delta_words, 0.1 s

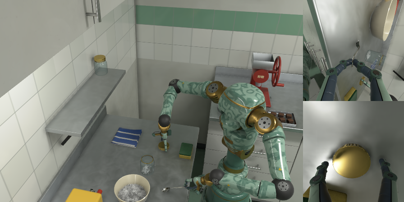R 62 1105 1235, 0 100 0, -20 0 98, 83, tips 0 -49 96, 0 49 97. L 149 1049 891, -71 65 27, -61 -76 23, 0, tips 0 3 96, 0 -5 97. Camera 1118, 0 55 84, 100 1 0

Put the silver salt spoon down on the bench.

R right 0i500501500 L right 1 down 20 near 1 tipaway 0t500489495i500516491
